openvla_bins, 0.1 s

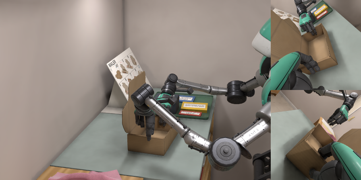R 126 151 1790, -21 98 4, -18 0 -98, 7, tips 17 38 123, 24 61 125, 6 60 125, -10 44 57, -22 42 51. L 54 168 1479, 3 95 31, -9 31 -95, 37, tips 14 -21 124, 24 -72 125, 6 -73 125, -10 -40 66, -21 -39 60. Base. Camera 736, -1 -95 -31

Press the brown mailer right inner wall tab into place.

128 128 128 128 128 128 25 128 127 128 128 129 128 128 129 128 128 128 128 128 128 128 128 128 128 128 128 128 97 128 128 128 128 128 128 128 128 128 128 128 128 128 128 128 128 128 128
